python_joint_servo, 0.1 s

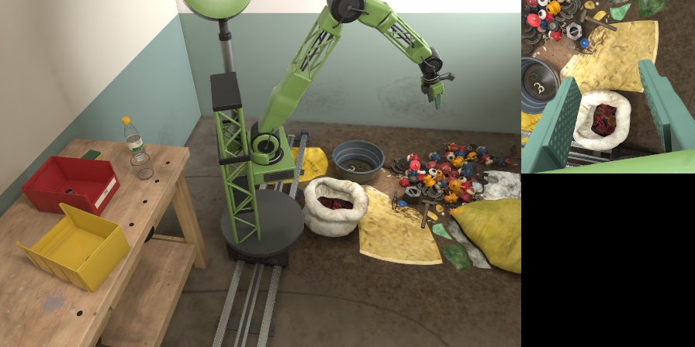R joints 6 26 106 6 28 168, 853 -70 951, 34 1 -94, 4 -100 0, 54. Torso joints 470. Base. Camera -79 -1438 1948, 5 73 -68, 99 -14 -8
arm.servo_j([0.102, 0.449, 1.855, 0.101, 0.493, 2.924])
arm.gripper.move(0.054)
torso.move(0.470)
base.move(0.000, 0.000, 0.000)

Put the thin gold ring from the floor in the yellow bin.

arm.servo_j([0.090, 0.510, 1.876, 0.109, 0.411, 2.924])
